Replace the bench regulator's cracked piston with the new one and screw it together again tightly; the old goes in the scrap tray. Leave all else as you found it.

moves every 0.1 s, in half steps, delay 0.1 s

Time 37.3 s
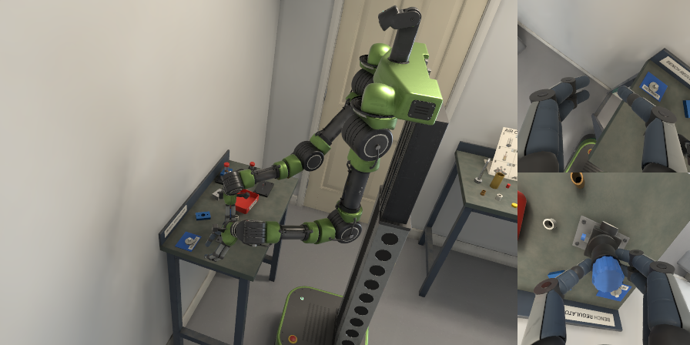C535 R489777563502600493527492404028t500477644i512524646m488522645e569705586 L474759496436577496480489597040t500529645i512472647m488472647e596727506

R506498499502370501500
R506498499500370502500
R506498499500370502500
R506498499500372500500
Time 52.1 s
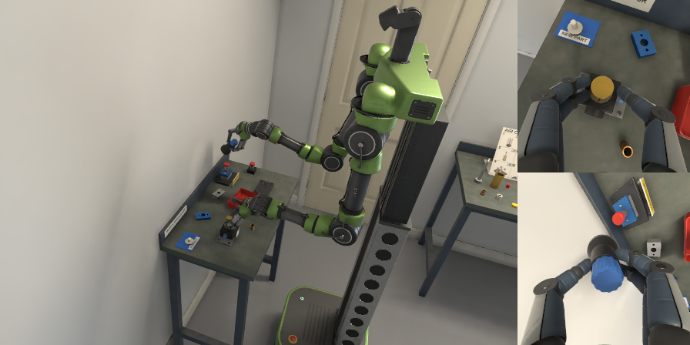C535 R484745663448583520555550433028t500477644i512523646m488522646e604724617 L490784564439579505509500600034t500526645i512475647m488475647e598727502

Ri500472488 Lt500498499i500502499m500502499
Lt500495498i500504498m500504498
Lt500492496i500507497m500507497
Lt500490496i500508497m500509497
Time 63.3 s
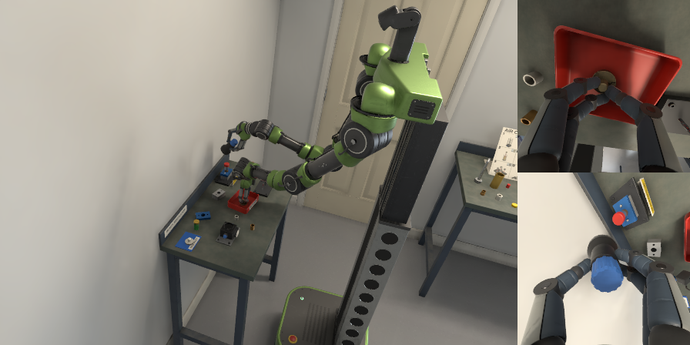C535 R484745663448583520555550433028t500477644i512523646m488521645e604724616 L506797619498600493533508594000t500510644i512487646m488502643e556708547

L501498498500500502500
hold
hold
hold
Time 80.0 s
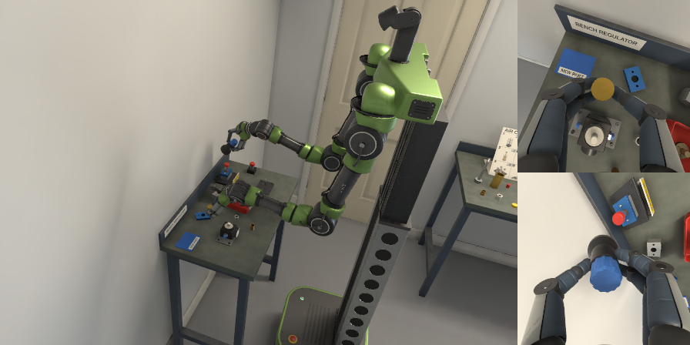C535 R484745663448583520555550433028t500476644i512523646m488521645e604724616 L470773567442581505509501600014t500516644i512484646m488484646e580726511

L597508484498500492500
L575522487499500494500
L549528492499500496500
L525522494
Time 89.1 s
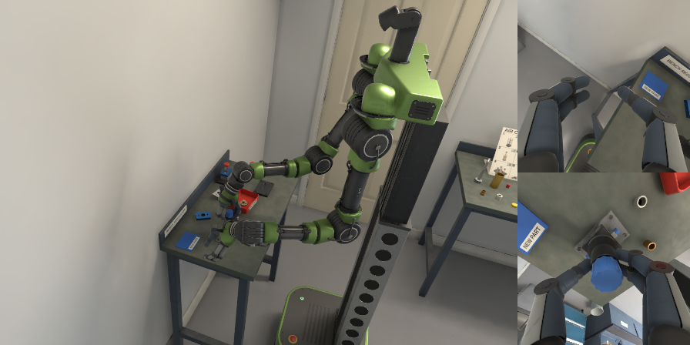C535 R489777562506600504584493553028t500477644i512523646m488521646e583716597 L473761498436577496480489597039t500529645i512472646m488472646e595727505

hold
Rt500525490i500479492m500481493
R502496501500496500500t500509497i500493498m500493498
R502496501500488500500t500499500i500501500m500501500
R502498501500470500500t500498500i500502500m500502500
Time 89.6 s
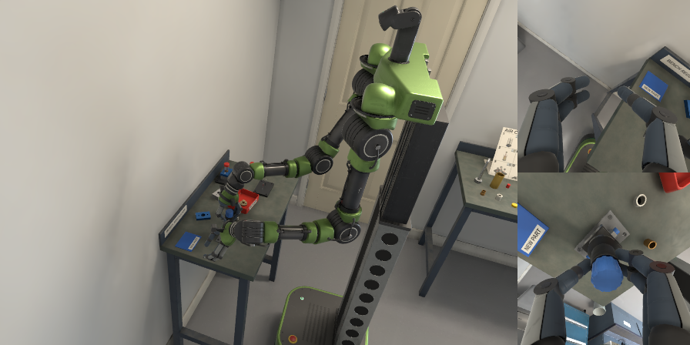C535 R489777562505600504584493553030t500476644i512524646m488522646e583716597 L473761498436577496480489597039t500529645i512472646m488472646e595727505

R504498501500436500500t500497500i500502500m500503500
R506498500500400500500t500496500i500503500m500503500
R506498500500374500500t500495500i500504500m500506500
R504498501500364500500t500496501
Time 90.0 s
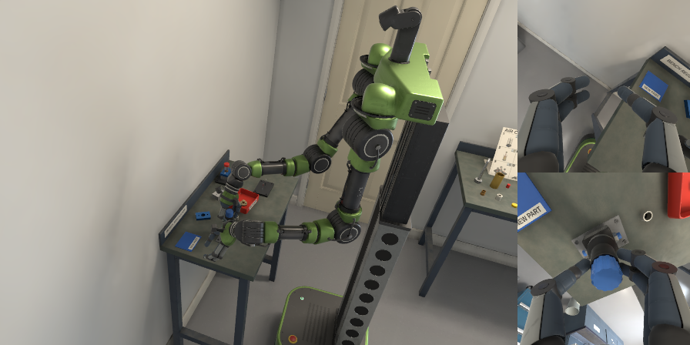C535 R490777562504600507557492582037t500472644i512527646m488526646e581715598 L473761498436577496480489597039t500529645i512472646m488472646e595727505

R502498501500360500500
R502498501500360498500
R502498501500360498500
R504498501500362498500
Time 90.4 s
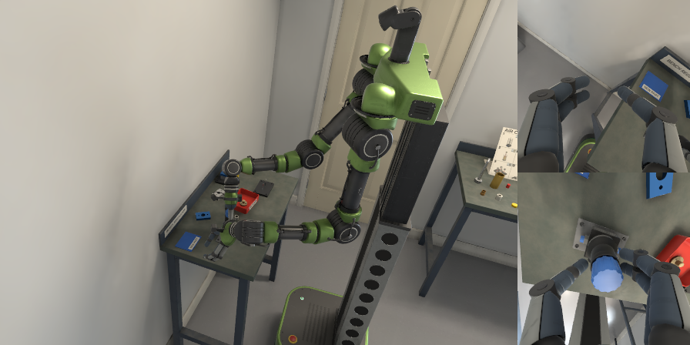C535 R489777563498600508480492598044t500469645i512530646m488530646e572710597 L473761498436577496480489597039t500529645i512472646m488472646e595727505

R505498503500362498500
R505496503500362498500
R503496503500360498500
R503496503500360498500
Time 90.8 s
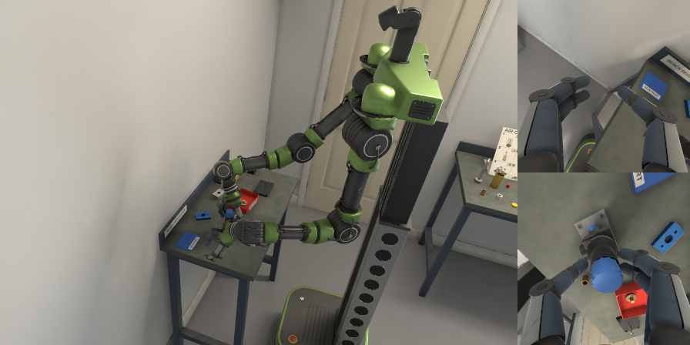C535 R489777563493600504415492552044t500469645i512530646m488530646e561700593 L473761498436577496480489597039t500529645i512472646m488472646e595727505

R503496503500360498500
R505496503502362500500
R504496501502362500500
R504496501502362500500
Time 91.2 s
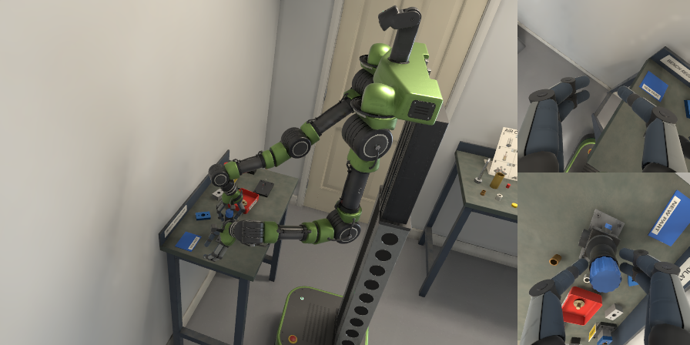C535 R489777563492600498404492474044t500469645i512530646m488530646e554691587 L473761498436577496480489597039t500529645i512472646m488472646e596727505

R502496501502362500500
R503498503502368500500
R503498503502406500500
R503498503502450500500
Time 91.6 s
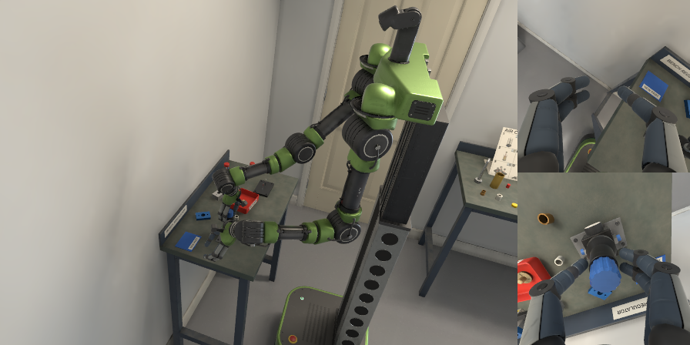C535 R489777563496600494451492413044t500469645i512530646m488530646e558695584 L473761498436577496480489597039t500529645i512472646m488472646e596727505

hold
hold
hold
hold
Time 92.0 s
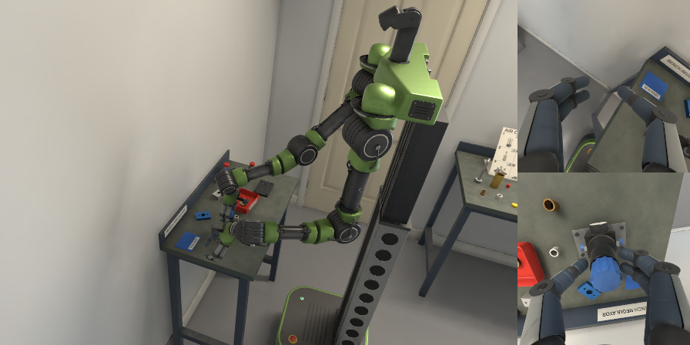C535 R489777563497600494463493407044t500469645i512530646m488530646e561697584 L473761498436577496480489597039t500529645i512472646m488472646e595727505

Rt500508500i500492500m500493500
R505500503t500503499i500498499m500498500
Rt500515496i500489498m500489498
R503500503500502500500t500499500i500496500m500496500
Rt500498501m500497501
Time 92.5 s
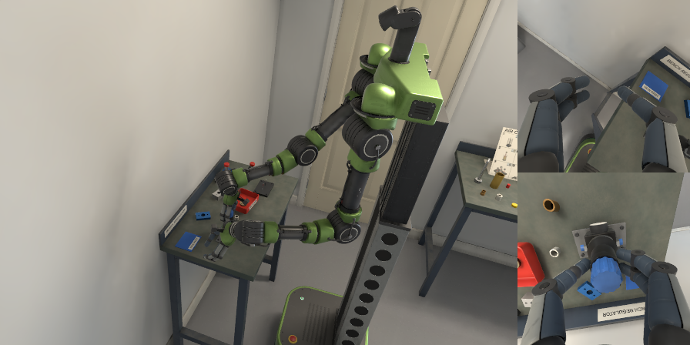C535 R489777563497600494463493407034t500474644i512525646m488526646e561697584 L473761498436577496480489597039t500529645i512472646m488472646e596727505

R502498501500506500500t500508498i500494499m500494499
R502498501500516500500t500524491i500484495m500485495
R503498503500534500500t500527489i500481493m500481493
R504498501498568500500t500523491i500482494m500483494
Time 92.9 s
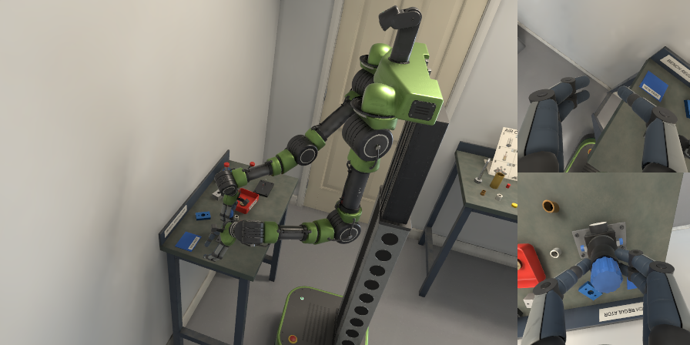C535 R489777563497600494460493409030t500476644i512523646m488523646e560697584 L473761497436577496480489597039t500529645i512472646m488472646e595727505

R504498501499602502500t500525489i500480492m500481493
R504498499498626500500t500528487i500477491m500479492
R504496499500636500500t500531485i500475490m500476491
R504496499500638498500
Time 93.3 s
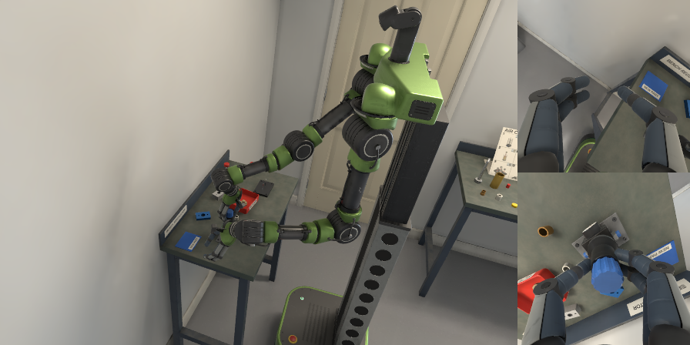C535 R489778563493600496421492439029t500477644i512523646m488522646e555692584 L473761498436577496481489597039t500529645i512472646m488472646e595727505

R504496499498640500500
R504496499498640500500
R504496499498640500500
R502496500498638500500
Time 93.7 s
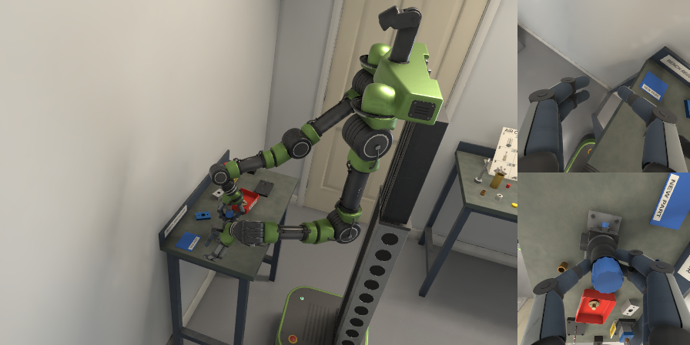C535 R490778563492600502401492515028t500477644i512523646m488522646e555694589 L473761498436577496480489597039t500529645i512472646m488472646e595727505

R502496500496638501500
R502496500497638503500
R502496500497638503500
R500496500499638502500
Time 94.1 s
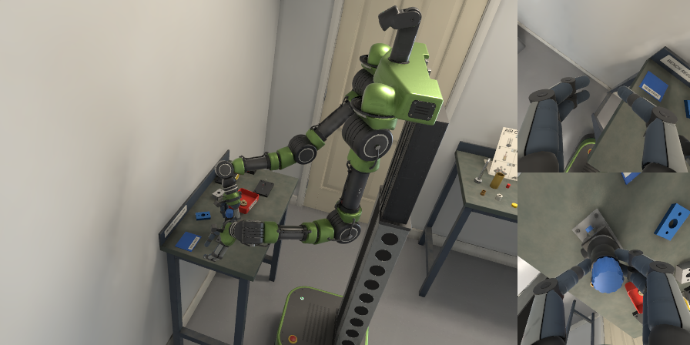C535 R490778563496600507443492582028t500477644i512523646m488522646e564704595 L473761497436577496480489597039t500529645i512472646m488472646e595727505

R500496500498638500500
R500496502499640502500
R500496502499638502500
R500496502499638504500
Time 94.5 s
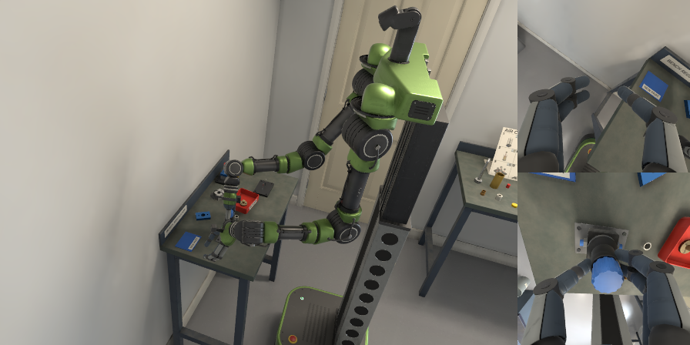C535 R489778562503600508530492595028t500477644i512523646m488522646e578714598 L473761498436577496480489597039t500529645i512472646m488472646e595727505

R500496502499630504500
R502496501499594504500
hold
hold
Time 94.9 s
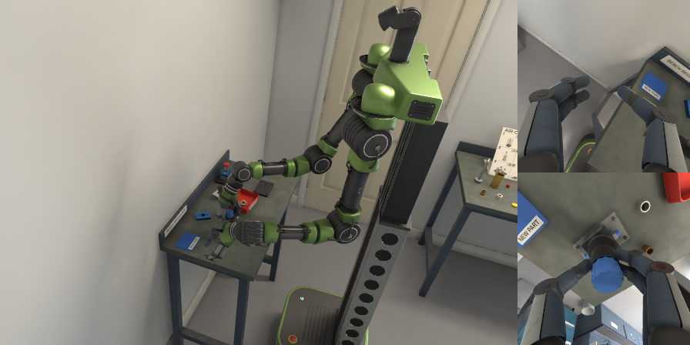C535 R489778562506600504581493558028t500477644i512523646m488522646e582716597 L473761498436577496480489597039t500529645i512472646m488472646e595727505

hold
hold
Rt500523490i500480493m500482493
R504496501500496500500t500508497i500493498m500494498
R504496501500486500500t500499500i500501500m500501500
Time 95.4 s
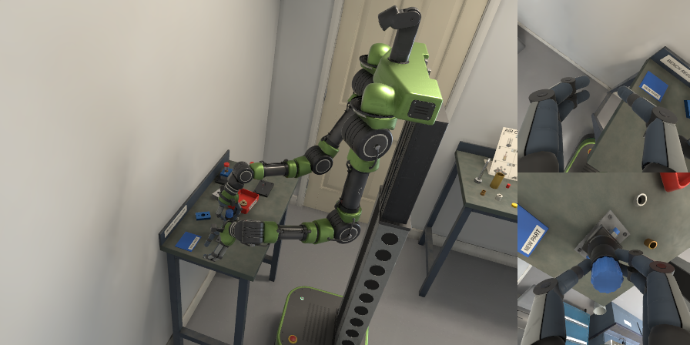C535 R489778562506600503585493552028t500477644i512523646m488522646e583716597 L473761498436577496481489597039t500529645i512472646m488472646e595727505

R504496501502470501500t500498500i500502500m500502500
R504496501502434501500t500498500i500503500m500503500
R505498503502398500500t500497500i500503500m500504500
R505498503500372500500m500503500
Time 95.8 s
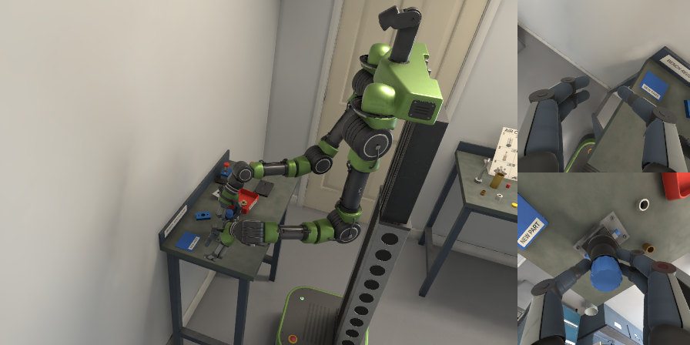C535 R489777562505600505576493565034t500473644i512525646m488524646e582716598 L473761498436577496480489597039t500529645i512472646m488472646e595727505

R503498503500362500500i500502500
R502498501498360500500
R502498501498360500500i500502500m500502500
R502496501500360498500t500499501m500503501
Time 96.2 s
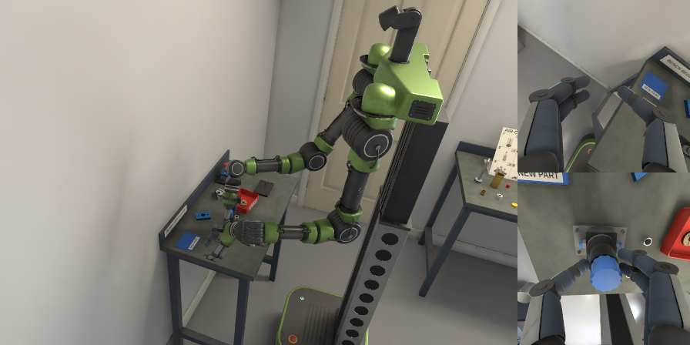C535 R490778563500600508509492599039t500471644i512528646m488527646e575712598 L473761498436577496480489597039t500529645i512472646m488472646e595727505

R504496501500360498500t500498501
R502496501500360498500t500498501i500501500
R504498501500360498500m500501500
R503496503500360498500
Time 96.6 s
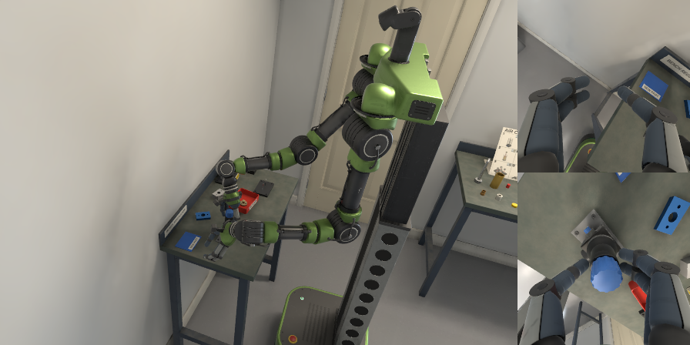C535 R490778563495600506433492574042t500470645i512529646m488530647e563703595 L473761498436577496480489597039t500529645i512472646m488472646e595727505

R505496503500360500500
R503496503500360500500i500501501
R505496503502360500500t500499500
R503496503502360500500
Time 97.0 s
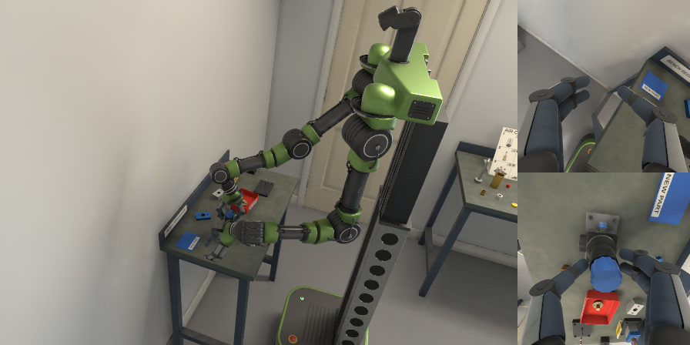C535 R489778563492600500400492502043t500469645i512530646m488530647e555693589 L473761498436577496480489597039t500529645i512472646m488472646e596727505

R504498501502360500500
R502496501502360500500
R502496501504368499500
R503498503504406499500
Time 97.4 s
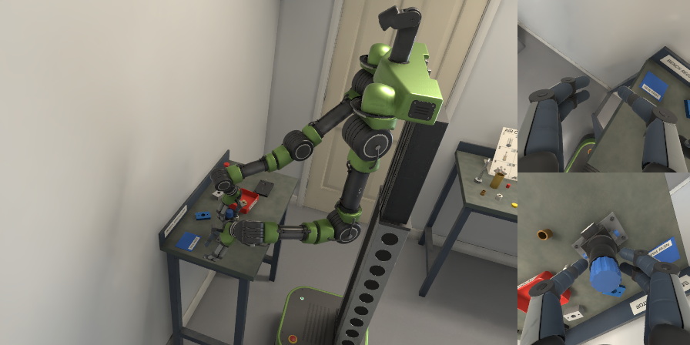C535 R489777563494600494431492428045t500469645i512531647m488530647e557693584 L473761498436577496480489597039t500529645i512472646m488472646e596727505

R503498503502450500500
hold
R502498501500496500500
hold
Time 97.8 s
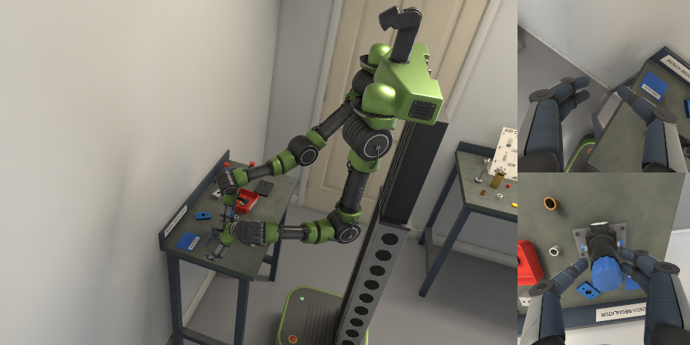C535 R489777563497600494466493406045t500469645i512531647m488530647e561698584 L473761498436577496480489597039t500529645i512472646m488472646e595727505

hold
Rt500508500i500491500m500492500
Rt500503499i500497499m500497499
R504498501500502500500t500514496i500488497m500488497
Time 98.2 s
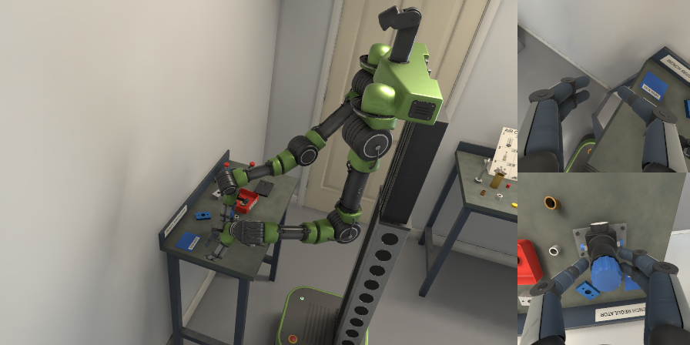C535 R489777563498600494466493406038t500472645i512527647m488527647e561698584 L473761498436577496480489597039t500529645i512472646m488472646e595727505

Rt500504500i500494499m500495500
Rt500497501i500501500m500500501
R502498501500506500500t500510497i500491498m500492498
R502498501500516502500t500525490i500481494m500482494
